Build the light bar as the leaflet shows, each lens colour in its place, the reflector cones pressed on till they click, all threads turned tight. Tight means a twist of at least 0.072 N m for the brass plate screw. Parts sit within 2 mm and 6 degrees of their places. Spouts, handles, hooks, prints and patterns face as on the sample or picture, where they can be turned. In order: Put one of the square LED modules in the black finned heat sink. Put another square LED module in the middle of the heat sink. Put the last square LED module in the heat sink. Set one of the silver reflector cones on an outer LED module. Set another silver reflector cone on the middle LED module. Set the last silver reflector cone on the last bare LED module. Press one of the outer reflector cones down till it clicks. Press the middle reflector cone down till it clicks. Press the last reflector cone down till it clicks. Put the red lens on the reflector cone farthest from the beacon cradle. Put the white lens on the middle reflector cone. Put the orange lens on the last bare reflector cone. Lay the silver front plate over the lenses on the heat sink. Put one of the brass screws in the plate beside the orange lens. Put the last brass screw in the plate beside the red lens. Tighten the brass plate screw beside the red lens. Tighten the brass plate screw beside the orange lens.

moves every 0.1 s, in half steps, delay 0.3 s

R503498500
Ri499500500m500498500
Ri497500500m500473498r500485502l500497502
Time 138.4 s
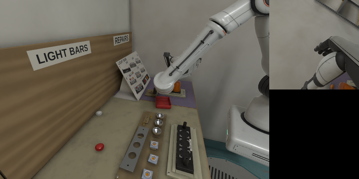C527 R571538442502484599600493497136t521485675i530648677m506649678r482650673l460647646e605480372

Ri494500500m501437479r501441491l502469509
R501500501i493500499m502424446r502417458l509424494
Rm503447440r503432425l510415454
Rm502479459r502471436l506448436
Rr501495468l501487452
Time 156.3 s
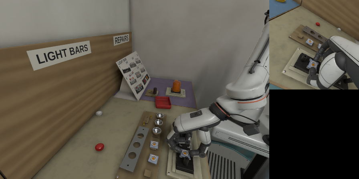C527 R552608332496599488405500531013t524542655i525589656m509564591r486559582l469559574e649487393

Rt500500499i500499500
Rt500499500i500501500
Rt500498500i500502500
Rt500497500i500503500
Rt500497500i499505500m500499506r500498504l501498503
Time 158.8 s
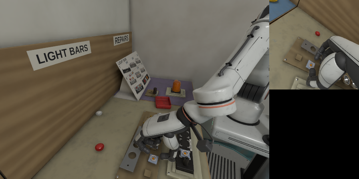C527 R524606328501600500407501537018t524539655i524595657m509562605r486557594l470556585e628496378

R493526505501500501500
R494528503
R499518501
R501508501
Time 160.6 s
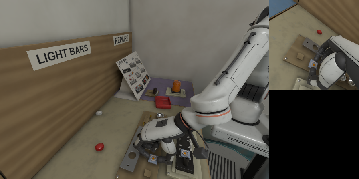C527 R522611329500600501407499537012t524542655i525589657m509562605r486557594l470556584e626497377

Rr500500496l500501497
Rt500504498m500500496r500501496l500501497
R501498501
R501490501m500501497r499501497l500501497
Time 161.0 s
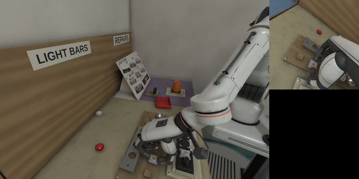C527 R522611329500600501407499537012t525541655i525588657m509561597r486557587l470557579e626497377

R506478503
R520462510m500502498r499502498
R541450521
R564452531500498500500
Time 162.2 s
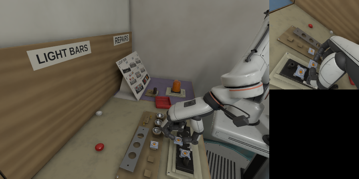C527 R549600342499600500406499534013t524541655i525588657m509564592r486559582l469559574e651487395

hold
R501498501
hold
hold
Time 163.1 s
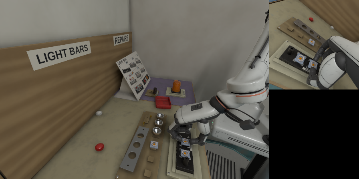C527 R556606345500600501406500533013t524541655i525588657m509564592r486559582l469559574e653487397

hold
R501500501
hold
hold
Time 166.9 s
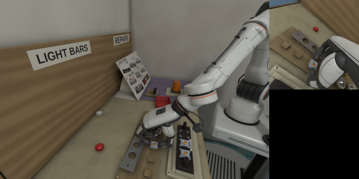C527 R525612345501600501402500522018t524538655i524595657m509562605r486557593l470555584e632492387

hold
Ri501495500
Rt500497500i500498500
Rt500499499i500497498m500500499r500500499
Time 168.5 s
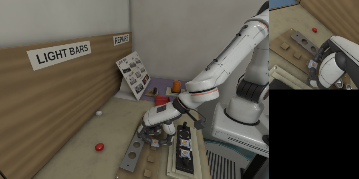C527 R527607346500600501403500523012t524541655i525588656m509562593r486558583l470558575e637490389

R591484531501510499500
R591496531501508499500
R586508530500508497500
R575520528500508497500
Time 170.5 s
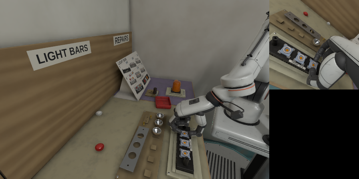C527 R560608357500600501406500533013t524541655i525588656m509563592r486560581l469558574e659486403

Rt500498500i500502500
Rt500497500i500503500
Rt500493500i499509500m500499506r500498505l501498503
Rt500495500i499509500m500500508r500499505l501497504
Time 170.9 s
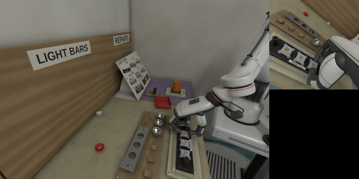C527 R560608357500600501406500533014t524540655i525588656m509563592r486560581l469558574e659486403

Rm500500509r500499504l501498508
Rm499499507r500500503l500499506
Rm499499505r500500503l500501504
R500490503r500500503l500500502
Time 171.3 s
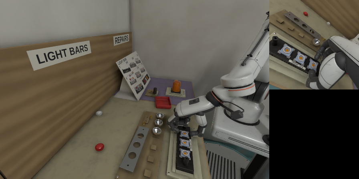C527 R560608357500600501406500533024t524534655i524597656m509563598r486559586l470556578e659486403

R497476503r500500503l501500502
R482464505m500500501r500500503
R455460508
R433466512500498500500r500499502
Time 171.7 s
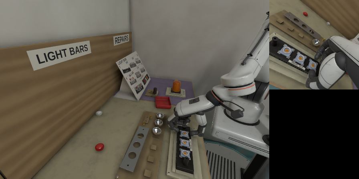C527 R559607357500600501406500533025t524534655i524599656m508562605r486559590l469556584e660486403

R420478514500496500500
R417492514500496503500
R419502515r500499501
R434514513500498503500
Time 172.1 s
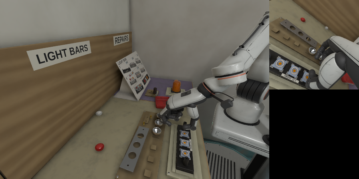C527 R546599359501600501405501532025t524534655i524599656m508562605r486558593l470555585e656486401

R462522509
R486520504
R497508500
R501502501
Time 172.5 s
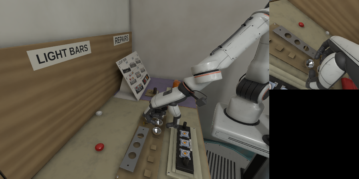C527 R533601361502600501405501530025t524534655i524599656m508562605r486557594l470555585e647487397

hold
hold
R496512502
R492526503
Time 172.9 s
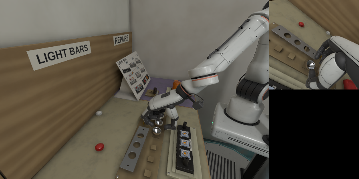C527 R532603362500600501405500530025t524534655i524599656m508562605r486557594l470555585e644488396

R494528503
R500518503
R501508501
hold
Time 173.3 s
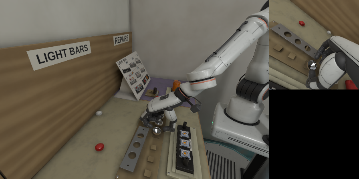C527 R530607362500600501405500530025t524534655i524599656m508562605r486557594l470555585e642488395

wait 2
Rt500506500i500495500
hold
Ri500495500
Rt500502500i500495500
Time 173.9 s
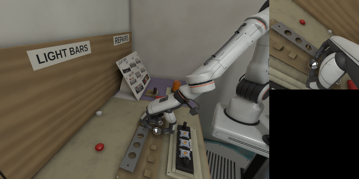C527 R530609362500600501405500530025t524534655i524599656m508562605r486557594l470555585e641489394

Rt500498500i500499500
Rt500500499i500498499m500500498r499501498l500500498
Rt500502498i500497498m501500495r500500496l500500496
Rt501504499i501495499r500500496l501500496
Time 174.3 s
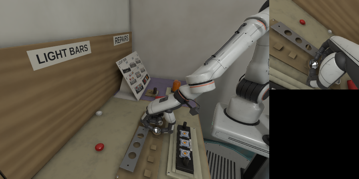C527 R530609362500600501405500530017t524539655i524594657m508561605r486557594l470555585e641489394

Rm500500495r500500496l501501496
Rm500500495r500500496l501501496
Rr500501496
Rm500501496r500501497l500501497
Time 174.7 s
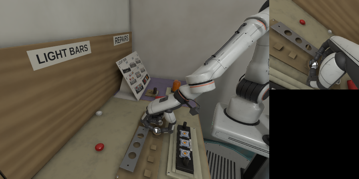C527 R530609362500600501405500530017t524539654i524592656m509561601r486557590l470556581e641489394

Rr499501497
R501498501
R501494501r499502498l500501499
R501488501t500504499i500496499m500500499
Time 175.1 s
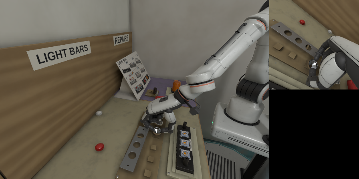C527 R530608362500600501405500530017t524539655i525592657m509562595r486558585l470557577e641489394

R501482501
R507468493t500505498i501495498m500501498r500501498l501500499
R516450479m500501497r500502497l500500498
R531444460l500501498
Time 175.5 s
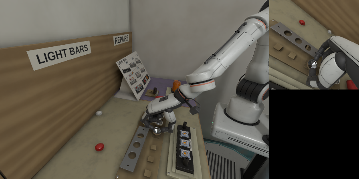C527 R530607362500600501405500530016t524539655i525591657m509563594r486559583l469558575e642488395

R545450441m500500498l500501498
R556466427
R561480421
R560496422
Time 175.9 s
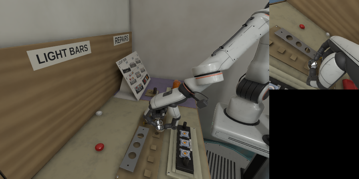C527 R534598357500600501405499530016t524539654i525591657m509564591r486561580l469559573e647487396

R557510425
R545524441
R525532469
R510528492
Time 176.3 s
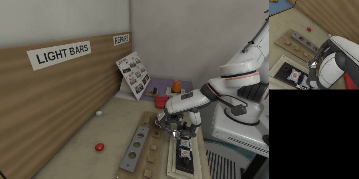C527 R546593341499600501405498530016t524539654i525591657m509563590r486561580l469559572e651487396

R503514500
hold
R501498501
hold
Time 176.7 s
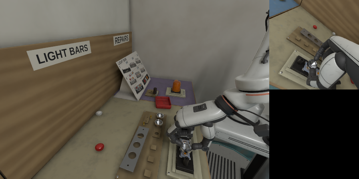C527 R552600333499600501405499530016t524539654i525591657m509563590r486561580l469559572e649487392

R501502501
R501504501
R503506503
R503508503
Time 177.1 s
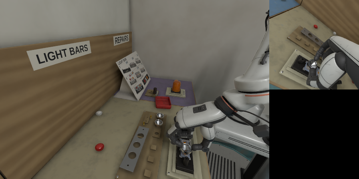C527 R552600333500600501405499530016t524539654i525591657m509563590r486561580l469559572e649487392

R501506501
hold
hold
Rt500503499i500497499
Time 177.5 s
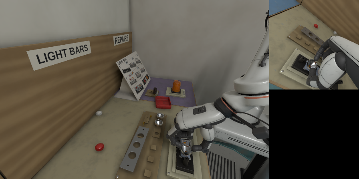C527 R552601333500600501405499530016t524540654i525591657m509563590r486561580l469559572e649487392

Rt500501500i500499500
Rt500499500i500501500
Rt500498500i500502500
Rt500497500i500503500
R500500503t500496500i500504500m500500501r500500501l500500501
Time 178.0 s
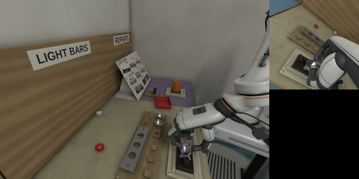C527 R552601333500600501405499530016t524539654i524591657m509563590r486561580l469559572e649488392

Rt500496500i499506500m500499507r500498506l500500504
Rm500498510r500499506l501497507
Rt500499500m500498510r500495506l501498504
Rm500500508r500497505l502497505
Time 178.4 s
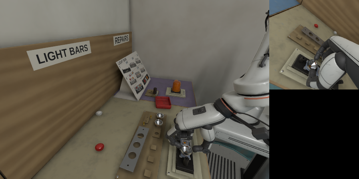C527 R552602333500600501405499530022t523536654i524595657m509563590r486561581l468559573e648488392

R500490503r500499507l501499505
R498474509m500501503r500501505l501498504
R490464529l500500503
R477466561r500500501
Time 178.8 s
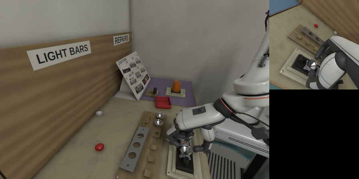C527 R552601333500600501405499530025t523534654i523599657m509561603r486556589l470556580e648488392

R470476584m500500501
R466486594
R465496595500500500500
R462502598
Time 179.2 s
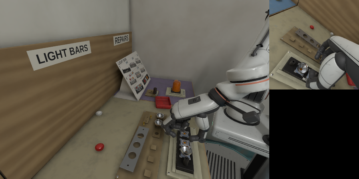C527 R549595342500600501405500530025t524534654i523599657m509562605r486557593l469556584e652487396

R465512595
R468522592
R475532575
R485538546
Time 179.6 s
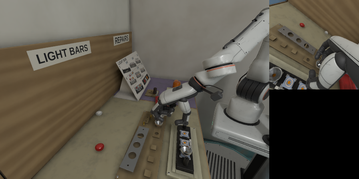C527 R541595362501600500404501530025t524534654i523599657m509562606r486557594l469556584e655486401

R495532520
R500516506
hold
hold
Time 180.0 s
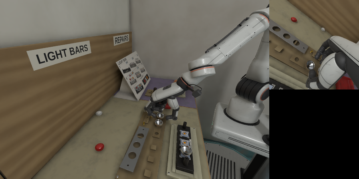C527 R536602375502600500404501530025t523534654i523599657m509562606r486557594l469556584e653486401

R496512502
R490526505
R493528505
R500518503
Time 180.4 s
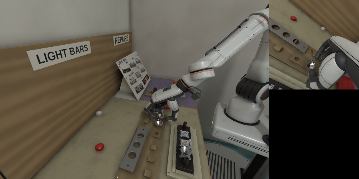C527 R536604375501600501405500530025t523534654i523599657m509562606r486557594l469556584e651487400

R501508501
hold
hold
hold
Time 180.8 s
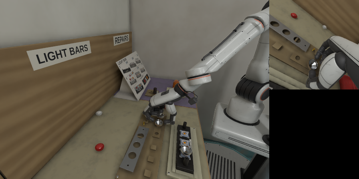C527 R535609376501600501405501530025t523534654i523599657m509562606r486557594l469556584e648487399

Rt501506500i501495500
hold
Ri501495500
Rt500502500i500495500
Rt499498500i500499499
Rt499500499i500497498m500500498r500500498l501500499
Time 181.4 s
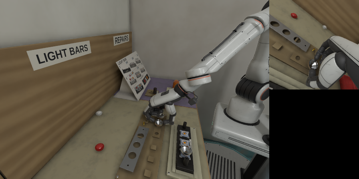C527 R535609376501600501405500530019t524538654i524595657m509562606r486557594l469556584e648487399

Rt500502499m500499495r500500496l501501496
Rt501504499i501496499r500500496
Rm500500495r500500496l501501496
Rm500500495r500500496l500501497
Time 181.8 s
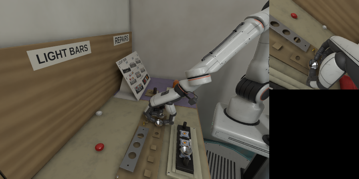C527 R535609376501600501405500530018t524538654i524593656m509562605r486557593l470556584e648487399

Rt501504499r500501496l500501497
Rm500500496r500501497l500501497
Rm500501497r500501497
R501496501
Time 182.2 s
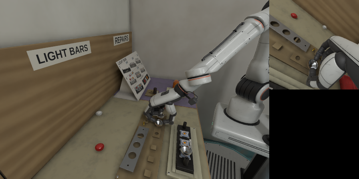C527 R535609376501600501405500530017t524539654i525592656m509562598r486557588l470557579e648487399

R501492501m500501499r499502498l500500499
R503486500
R503478500t500505498i500496499m500501498r499502498l500500498
R509464490m500501497r500501497l500501498
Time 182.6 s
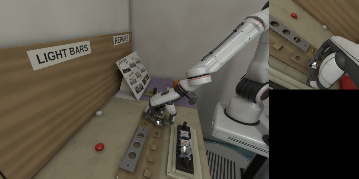C527 R535609376501600501405500530017t524539654i525592656m509562594r486558584l469558576e648487399

R520448472
R533444452
R547456437500500500500i501496499m500500498r500501499l501500499
R554472425
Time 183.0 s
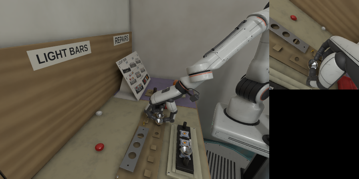C527 R536603374500600501405500530017t524539654i524592656m509564591r486560581l469559574e653486401

R560486419
R558500421
R554512425
R541524443
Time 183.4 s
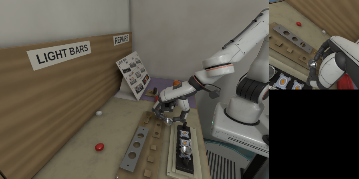C527 R544594362499600501405499530016t524540654i525592657m509564589r486561580l469559573e658486402

R525534469
R511530491
hold
hold
